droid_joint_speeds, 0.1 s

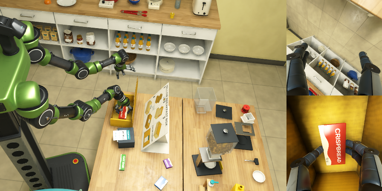R joints -41 38 38 -40 -62 -100, 583 135 821, -1 1 -100, -92 40 1, 52, tips 0 -35 145, 12 35 146, -12 35 146. L joints 18 36 55 -13 -101 -16, 688 443 902, 45 16 -88, -89 4 -45, 126, tips 0 75 145, 12 -74 147, -12 -74 147. Torso joints 703. Base. Camera 262 -1015 2395, 25 61 -76, 95 -31 6

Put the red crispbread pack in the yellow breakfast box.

[0.00, -0.03, 0.11, 0.02, -0.06, -0.05, 0.70, 0.000, -0.056, 0.014, 0.000, 0.057, 0.009, 0.000, 0.052, 0.008, 0.00, 0.00, 0.00, 0.00, 0.00, 0.00, 0.00, 0.000, 0.000, 0.000, 0.000, 0.000, 0.000, 0.000, 0.000, 0.000, 0.000, 0.000, 0.000, 0.00]
